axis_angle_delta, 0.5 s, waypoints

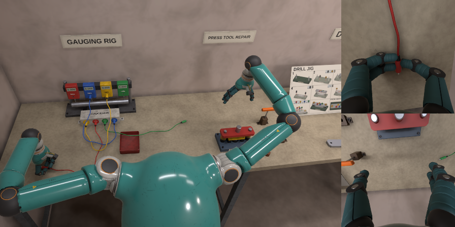R 445 -425 1065, 9 1 -100, 3 100 2, 126, tips 0 -75 146, 12 74 147, -12 74 147. L 281 538 853, 0 0 -100, -93 37 0, 6, tips 0 13 129, 12 -9 130, -12 -11 131. Base. Camera -477 125 1923, 70 -15 -70, -16 -99 5

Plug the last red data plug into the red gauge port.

right position: 0.0 0.0 0.0
left position: 2.8 -1.1 6.8; rotation: 0.01 -0.01 -1.00 10.8; gripper: 0.0; thumb: 0.0 -1.9 -1.3; index: 0.0 1.5 -0.9; middle: 0.0 1.7 -1.0
base: 0.0 0.0 0.0
